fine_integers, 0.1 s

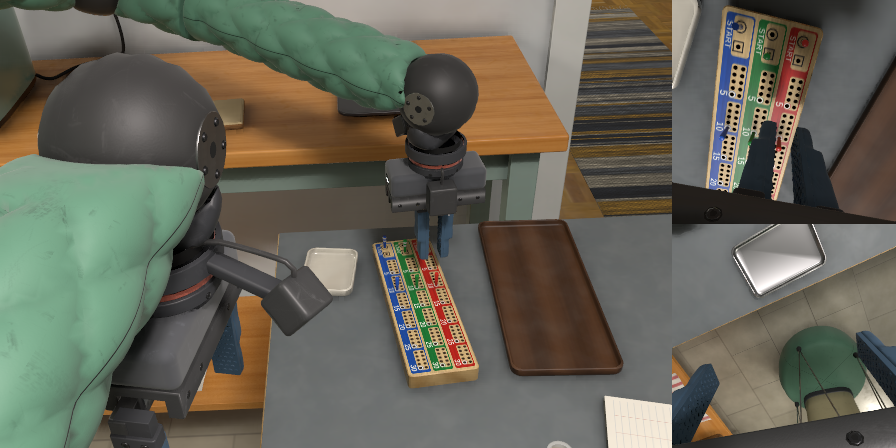R 634 94 246, 0 0 -100, 0 -100 0, 110. L 756 545 65, 0 0 -100, 96 29 0, 14. Camera 798 -200 626, -18 80 -57, 98 18 -5
63390,9443,24632,31402,-7,-21,11000,75578,54543,6495,-18654,-25275,-71,1401

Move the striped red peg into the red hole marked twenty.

63420,9486,24591,31404,2,-14,11000,74288,58776,6397,-18657,-25260,-38,1401
